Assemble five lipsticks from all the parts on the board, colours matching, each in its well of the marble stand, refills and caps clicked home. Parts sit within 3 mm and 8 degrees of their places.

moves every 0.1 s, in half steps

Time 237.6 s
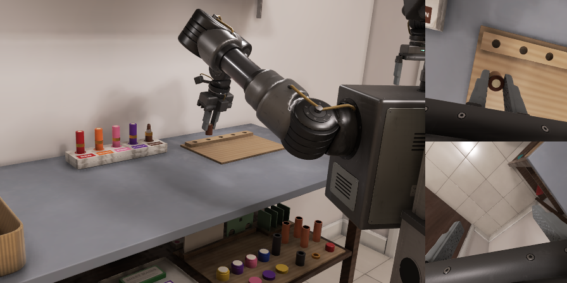C517 R672552618500600500401500483110e692489558 L498594603481596522577500564023e493515531

L383470493500504500500
L383470493
L387470495
L385470494501502502500
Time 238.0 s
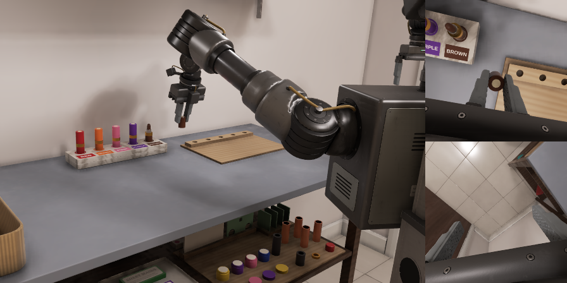C517 R672552618500600500401500483110e692489558 L475589602482596522578500563023e488515526

L389470493
L395474493
L412480494499502502500
L442496497e500522515
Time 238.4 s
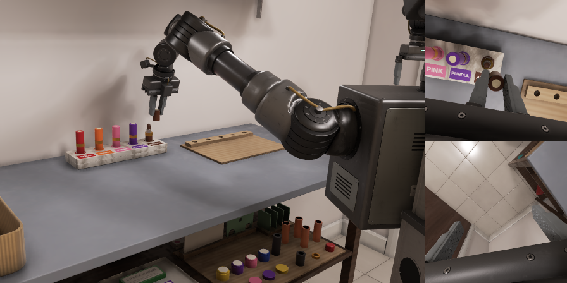C517 R672552618500600500401500483110e692489558 L457584601482596523579500562023e487517526

L471510499e493524508
L490514499
L496508499
hold
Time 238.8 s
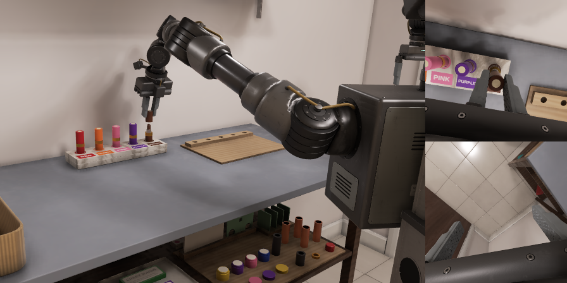C517 R672552618500600500401500483110e692489558 L451585601482596523579501561023e486520527

hold
hold
hold
L499502504
L498508506502500501500
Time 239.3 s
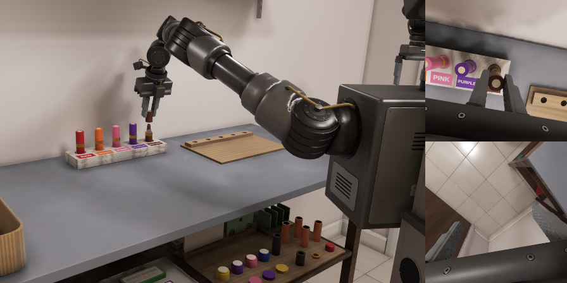C517 R672552618500600500401500483110e692489558 L451586601482596523579500561023e487520527

L499518504507500504500
L500526500512500508500
L501528496515500511500
L504524495517500512500
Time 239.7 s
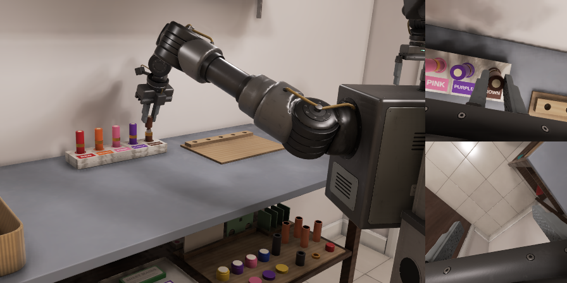C517 R672552618500600500401500483110e692489558 L451590601477593529579500561023e481522522

L505516497512500508500e467522465
L502508499e482520484
L499504504502500501500
L496502505498500499500
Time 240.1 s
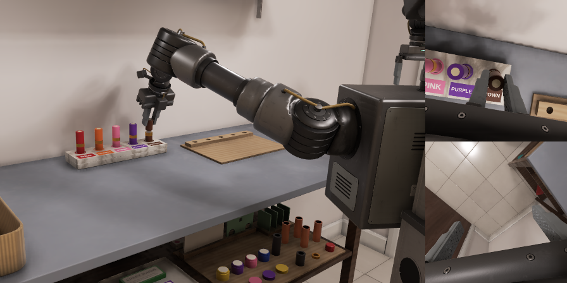C517 R672552618500600500401500483110e692489558 L451592601474590534579500561023e476525517

L497504503490500493500
L498506501481500486500
L499504502485500489500
hold
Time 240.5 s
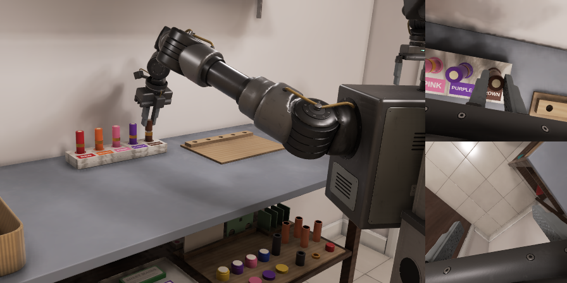C517 R672552618500600500401500483110e692489558 L451593602480595526579500561023e482525525

hold
hold
hold
hold
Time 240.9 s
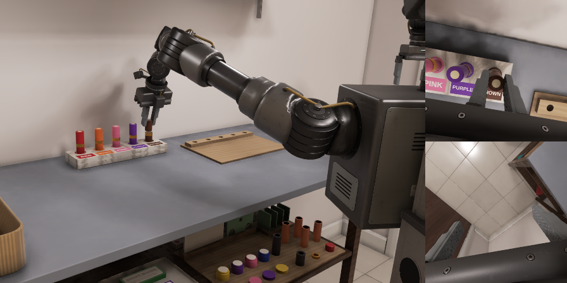C517 R672552618500600500401500483110e692489558 L450593601480595526579500561023e482525525

L502508501497500497500
L502516501495500496500
L500524500495500496500
L500526500
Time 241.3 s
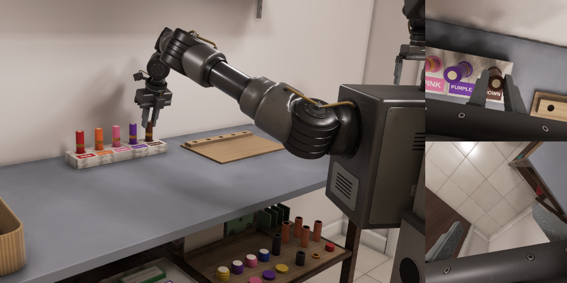C517 R672552618500600500401500483110e692489558 L451594602481595524579500561023e483526527

L498534499
L498540499
hold
hold
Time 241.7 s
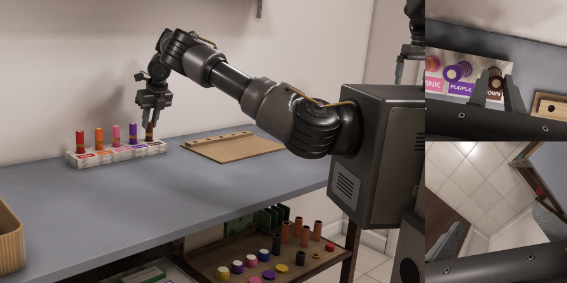C517 R673552617500600500401500483110e692489558 L451595601480595525579500561023e483527527

L496538501
hold
hold
L496514501
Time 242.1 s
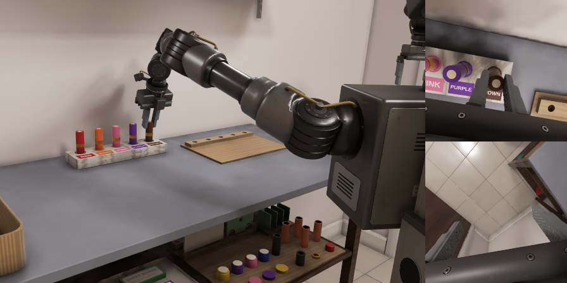C517 R673552617500600500401500483110e692489558 L451595601481595525579500561023e483527527

L498492501
L498488501
L500488500
hold
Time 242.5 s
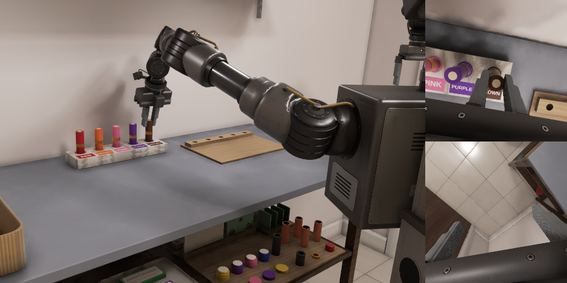C517 R672552618500600500401500483110e692489558 L451593602482596523579500561023e484526528

hold
hold
hold
hold
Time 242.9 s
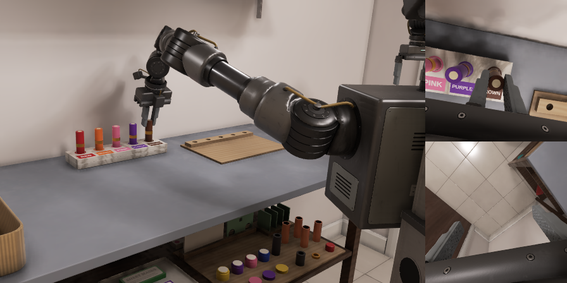C517 R672552618500600500401500483110e692489558 L451593602482596523579500561023e484526528

hold
hold
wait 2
L500506500
L500510500500500500515
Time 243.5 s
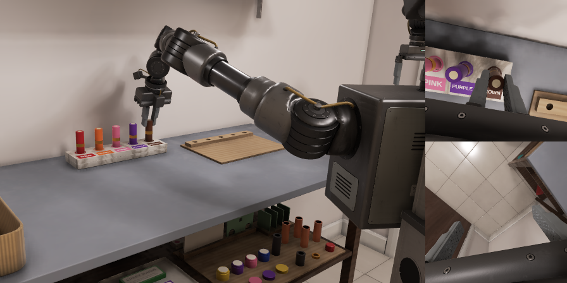C517 R672552618500600500401500483110e692489558 L451593602482596523579500561023e484526528

L500510500
hold
hold
hold
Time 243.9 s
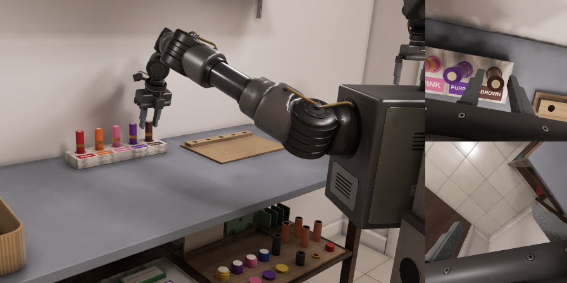C517 R672552618500600500401500483110e692489558 L451595602482596523579500561038e484527528

L502494499
L500488500
L500468500
L500448500
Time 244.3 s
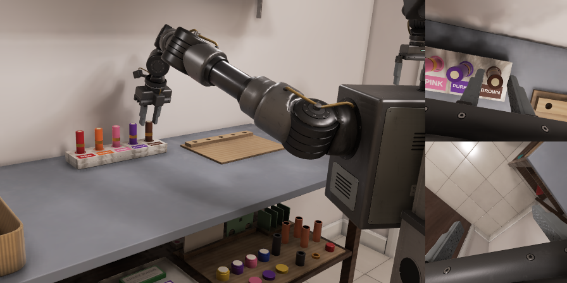C517 R672552618500600500401500483110e692489558 L451591602482596523579500561038e484525528

L502424499
L502408499
L500408500
L500422500
